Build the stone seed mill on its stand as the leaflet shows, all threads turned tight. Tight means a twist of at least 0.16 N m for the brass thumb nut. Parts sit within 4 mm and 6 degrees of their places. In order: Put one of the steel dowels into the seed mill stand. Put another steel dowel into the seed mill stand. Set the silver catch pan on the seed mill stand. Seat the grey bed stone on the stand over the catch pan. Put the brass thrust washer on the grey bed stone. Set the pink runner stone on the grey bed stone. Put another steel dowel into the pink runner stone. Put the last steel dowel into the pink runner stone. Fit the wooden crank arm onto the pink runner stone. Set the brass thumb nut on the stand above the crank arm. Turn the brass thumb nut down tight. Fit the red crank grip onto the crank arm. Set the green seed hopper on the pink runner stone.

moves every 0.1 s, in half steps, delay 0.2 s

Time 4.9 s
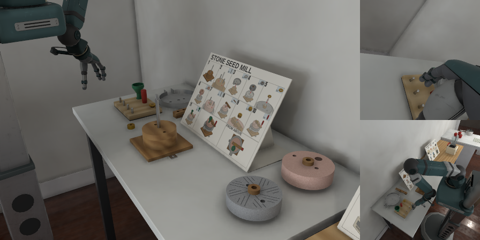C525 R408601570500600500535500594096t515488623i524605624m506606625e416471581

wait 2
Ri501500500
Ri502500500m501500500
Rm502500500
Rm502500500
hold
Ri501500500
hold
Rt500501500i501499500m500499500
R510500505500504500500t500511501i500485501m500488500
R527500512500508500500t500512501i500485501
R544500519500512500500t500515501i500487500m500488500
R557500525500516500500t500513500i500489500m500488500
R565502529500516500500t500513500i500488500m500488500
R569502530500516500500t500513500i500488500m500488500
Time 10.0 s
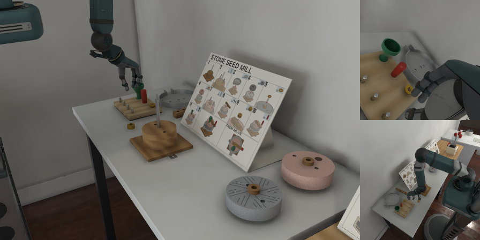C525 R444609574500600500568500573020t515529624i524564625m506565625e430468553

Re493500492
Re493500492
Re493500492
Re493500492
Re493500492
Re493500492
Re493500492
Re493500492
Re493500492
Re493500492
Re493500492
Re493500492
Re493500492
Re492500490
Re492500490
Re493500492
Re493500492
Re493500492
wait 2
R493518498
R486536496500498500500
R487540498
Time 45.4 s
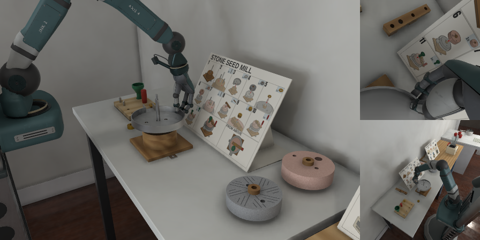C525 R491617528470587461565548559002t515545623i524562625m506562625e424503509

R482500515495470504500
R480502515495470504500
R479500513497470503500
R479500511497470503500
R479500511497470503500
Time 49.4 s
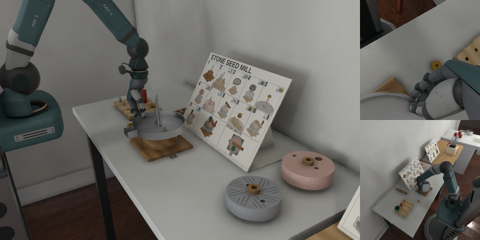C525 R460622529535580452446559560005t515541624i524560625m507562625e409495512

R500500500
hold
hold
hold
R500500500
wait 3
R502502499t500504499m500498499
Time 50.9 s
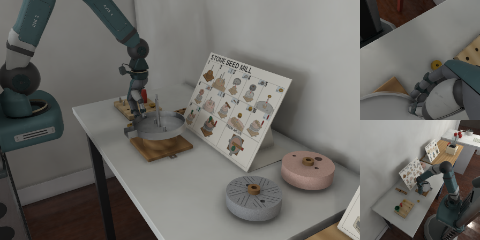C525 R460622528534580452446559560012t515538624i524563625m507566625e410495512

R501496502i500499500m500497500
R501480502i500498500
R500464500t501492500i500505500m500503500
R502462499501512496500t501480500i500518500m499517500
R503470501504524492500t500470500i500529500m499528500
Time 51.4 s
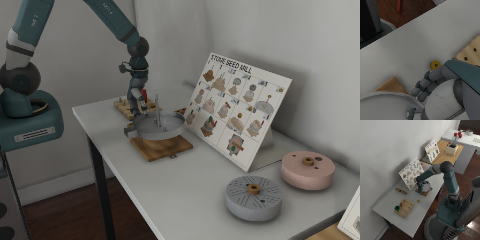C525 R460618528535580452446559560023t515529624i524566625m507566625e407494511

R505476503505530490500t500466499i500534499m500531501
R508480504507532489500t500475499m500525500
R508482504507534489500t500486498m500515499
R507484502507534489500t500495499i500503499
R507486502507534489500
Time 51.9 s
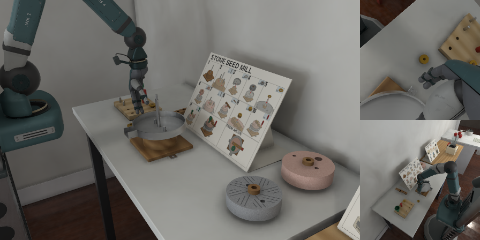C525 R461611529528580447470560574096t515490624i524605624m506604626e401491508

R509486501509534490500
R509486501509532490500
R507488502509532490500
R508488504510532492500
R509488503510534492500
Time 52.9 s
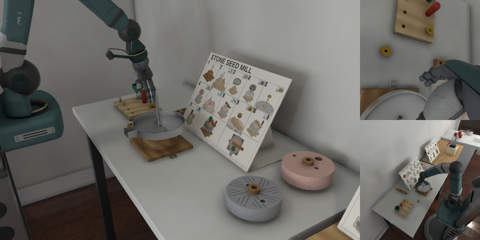C525 R464605530508587451530545584096t515488623i524606624m506606625e394489503

R509488501515532493500
R506490500515532493500
R509490501515532493500
R509488501515530493500
R508488499516530492500
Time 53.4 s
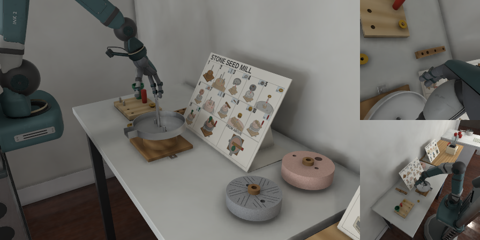C525 R467602531501592462557531576096t515488623i524606624m506606625e390488500

R508490499517530494500
R511488501517530494500
R511488501519530494500
R511490501519530494500
R511490501519530494500
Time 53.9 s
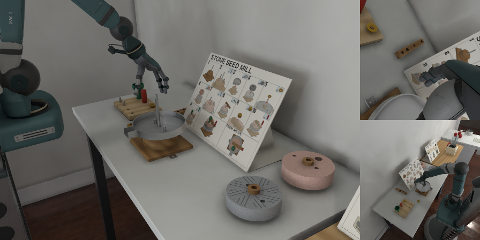C525 R469599532498597477578516560096t515488623i524606624m506606625e386487499

R513490502520528496500
R513496502520526496500
R513502502517524494500
R509508501513518496500
R504508499509512497500
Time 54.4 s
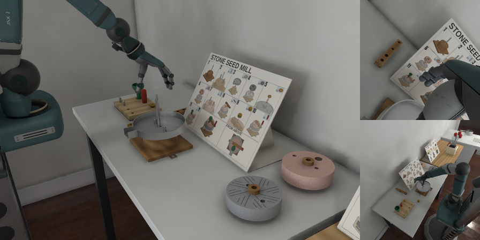C525 R472598533499600495592503539096t515488623i524606624m506606625e385487498

R501506497
R499502498502502499500
hold
hold
hold
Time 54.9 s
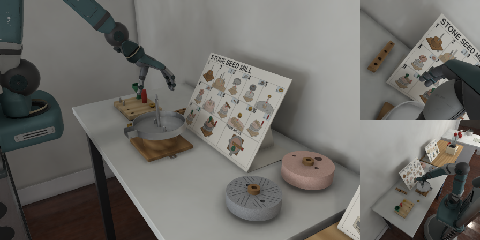C525 R473599533500600500594500534096t515488623i524606624m506606625e386487498

B500500501
B500500507
B500500519
R501500502 B500500532
B500500544
B500500554
R498500501 B500500562
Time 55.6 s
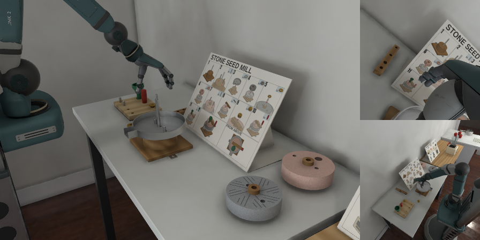C525 R470599541500600500591500540096t515488623i524606624m506606625e385487500

B500500569
B500500574
B501500577
B501500577
B500500576
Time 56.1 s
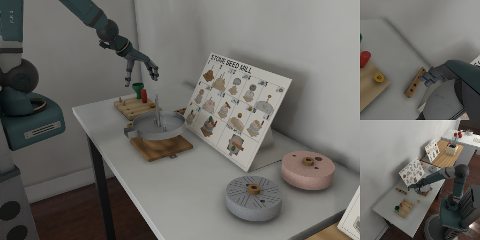C525 R452599566500600500579500562096t515488623i524606624m506606625e380487505

B500500572
B500500566
B501500557
B501500548
B500500538
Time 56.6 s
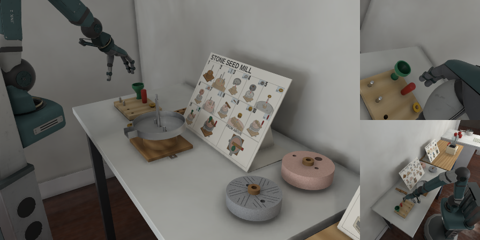C525 R428599587500600500559500581096t515488623i524606624m506606625e375487509

R500500500 B500500526
B500500513
R502500499 B497500503
B488500499
B475500498
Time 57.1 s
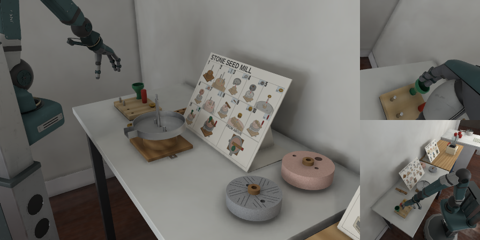C525 R418599593500600500551500586096t515488623i524606624m506606625e373487510

R499498496500500500500 B462500497
B452500497
B444500497
B439500497
B436500497
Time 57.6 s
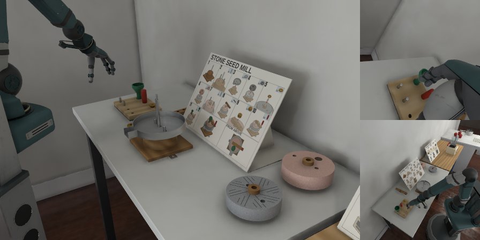C525 R411599576500600500551500586096t515488623i524606624m506606625e366487490

B436500498
B439500499
B444500499
B452500499
B462501499
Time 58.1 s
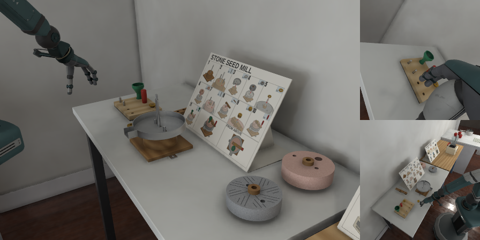C525 R400599544500600500551500586096t515488623i524606624m506606625e354487459

B474501499
B487500501
B497500499
B502500492
B504500481
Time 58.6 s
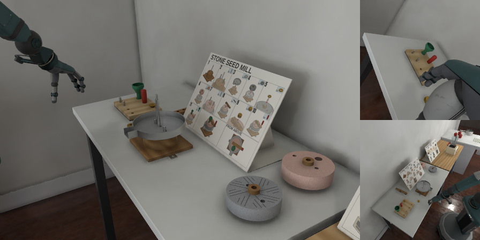C525 R395599530500600500551500586096t515488623i524606624m506606625e350487448

B506500471
R502500499 B507500460
B509500451
B510500443
B512500437
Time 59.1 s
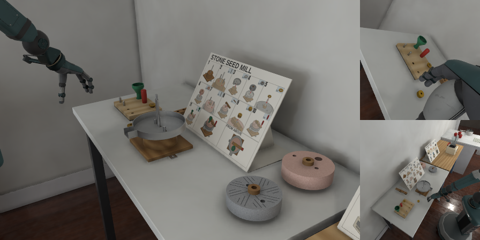C525 R407599526500600500560500580096t515488623i524606624m506606625e354487449

R502500499 B512500430
B513500425
B514499421
B515499419
B514499419
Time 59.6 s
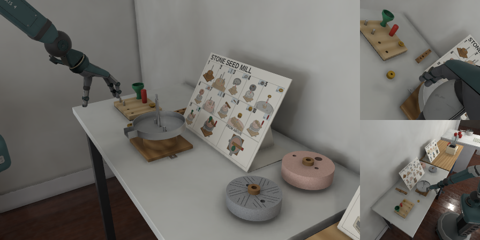C525 R434599511500600500578500562096t515488623i524606624m506606625e363487450

B514499421
B514499421
B513499425
B513499429
B512499436
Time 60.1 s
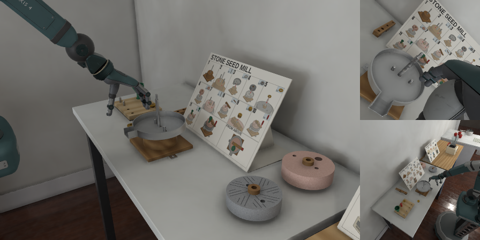C525 R459599486500600500593500536096t515488623i524606624m506606625e374487449

B510500442
B509500450
B507500459
R500500500 B506500468
B504500478
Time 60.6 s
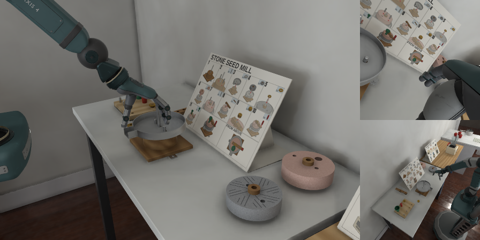C525 R472599463500600500599500515096t515488623i524606624m506606625e380487446

R498498501 B502500489
hold
R498500501
hold
hold
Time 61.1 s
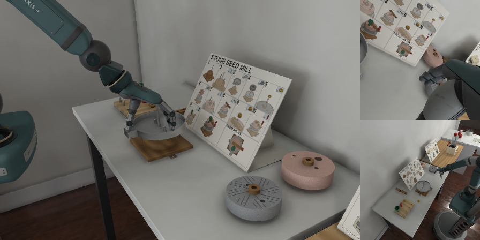C525 R475599457500600500600500509096t515488623i524606624m506606625e381487445

hold
hold
hold
hold
R515504493500502500500
R532508483501506497500
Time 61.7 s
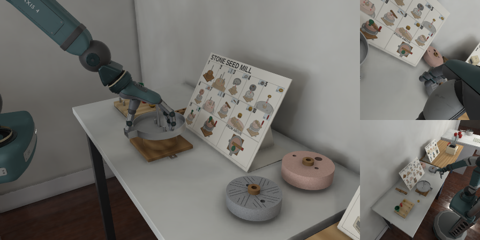C525 R475599457500600500600500510096t515488623i524606624m506606625e381487445

R554514473501508496500
R571518466500510494500
R579522459501510489500
R582524456500510487500
R584526455500510487500
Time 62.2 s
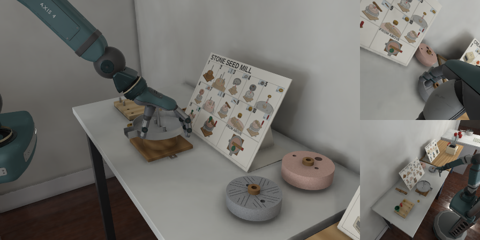C525 R490603450505600500600495502096t515488623i524606624m506606625e396490445

R586526454500510487500
R586526454499508485500
R584528455497508486500
R582530456497508486500
R582534456498506488500
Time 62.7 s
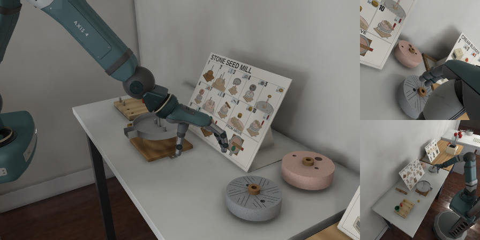C525 R513610439515599499599485494096t515488623i524606624m506606625e415499441

R575534460499506490500
R566534465499506490500
R547530476
R527526485499502496500
R511514494
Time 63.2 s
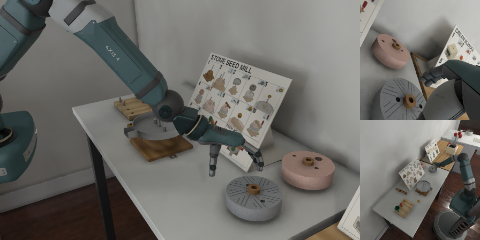C525 R532619429523597497597477489096t515488623i524606624m506606625e430511437

hold
hold
hold
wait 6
R506516494
R511532490500502500500
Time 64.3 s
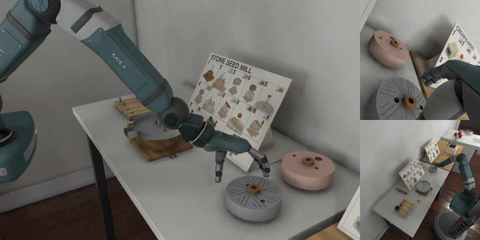C525 R533621429524597497596476489096t515488623i524606624m506606625e432513437

R510542492
R505544496
R501536497
R501524497
R499512498
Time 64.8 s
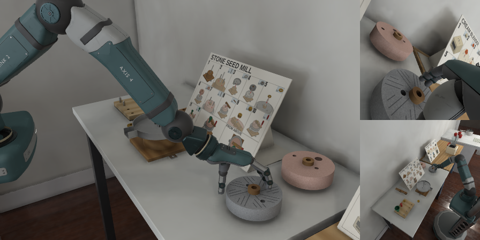C525 R535631427524597497596476488096t515488623i524606624m506606625e437520436

hold
hold
Rt500510501i500492501m500494500
Rt500516501i500484501m500488500
Rt500515501i500485501m500488500
Rt500500501i500494500m500488500
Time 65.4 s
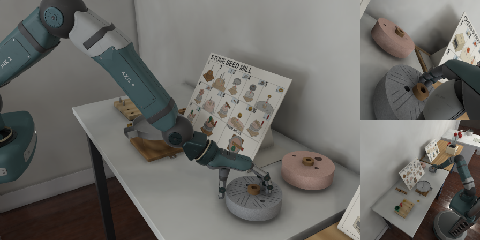C525 R535632427524597497596476488095t515493624i524601625m506604625e438520435

Rt500509502i500497501m500497501
Rt501527501i499490501m500492501
Rt502544497i499483500m500487500
Rt502547495i498480500m500482499
Rt502545495i498479499
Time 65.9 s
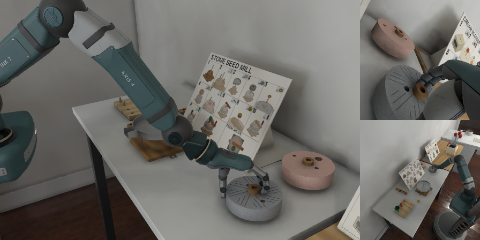C525 R535632427524597497596476488082t515497625i524592626m506596626e438520435

hold
Rt503544495m500485499
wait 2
R504496501
R504490501
R504482501
R501472502
R499454504
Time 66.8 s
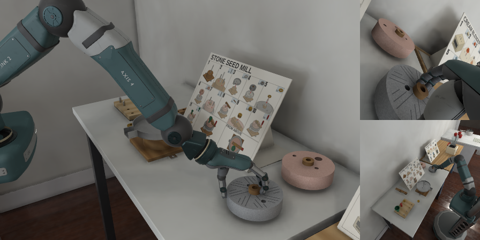C525 R535632427523597497596476488079t515499625i525593625m506593625e438520435

R496440508
R483422518501498496500t503543495i497477500
R471418533501494496500
R463420546499492496500
R457430554499490498500
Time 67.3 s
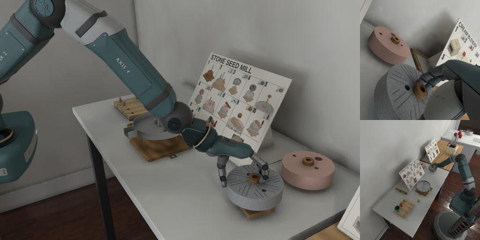C525 R533620429523597498597477489078t515499625i525593625m505592625e429510438

R454436558501490497500
R451440561501490497500
R450444563501488497500
R448448566501488497500
R448452566501488497500
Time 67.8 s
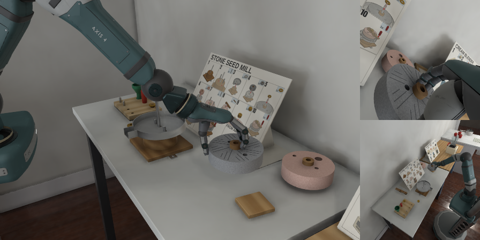C525 R521604444523597499597477498078t515499625i525593626m505592625e415499443

R446452566499486498500
R447454568499486498500
R445456569501486497500
R445458569501484497500
R445460569501484497500t504542495i496476499
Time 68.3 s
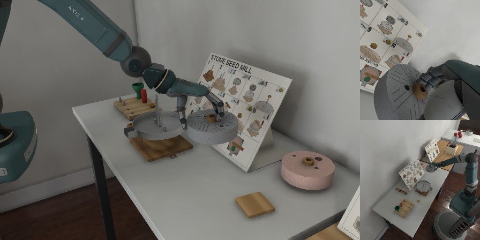C525 R508594461523597502597477510078t515499625i525593626m505592625e399491447

R446462571501484497500
R444464572501482497500
R442466572501482497500
R444468572501482497500
R444470573502482499500
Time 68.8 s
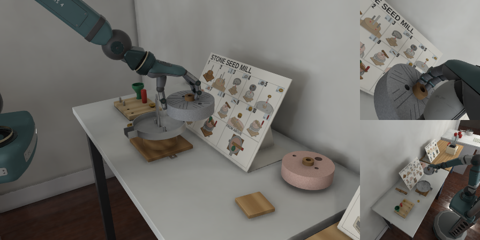C525 R493586479523597505594476525078t516499625i525593626m505592625e385488448

R443472574502480499500
R441478575501480497500
R442482572501480497500
R446490566501482497500
R454500558501484497500
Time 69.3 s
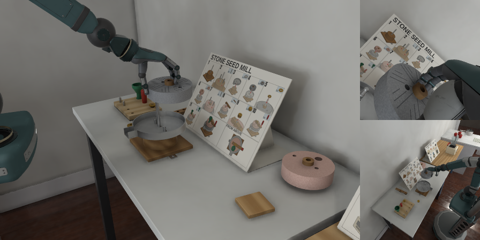C525 R478581498521597509588477541078t516499625i525593626m505592625e377486447

R469508540503488497500t502542495i496476499m503487499
R482512523
R491506510502498499500
hold
hold
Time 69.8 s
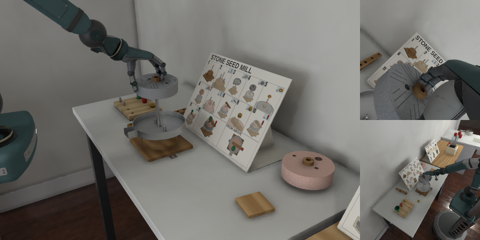C525 R470584509520597512583476551078t516499625i525593626m506592626e377487448

R497490499503500497500
hold
hold
hold
R497490499503500497500
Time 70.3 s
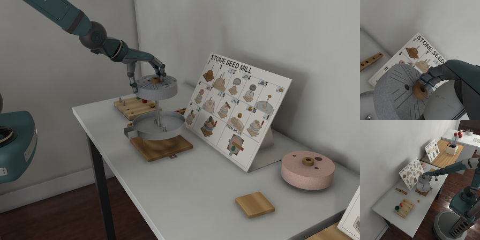C525 R470584509520597512583476551078t516499625i525593626m506592626e377487448

R497492499
R497494499501498496500
R497494499498496494500
R495494497498494494500
R495496497498496494500
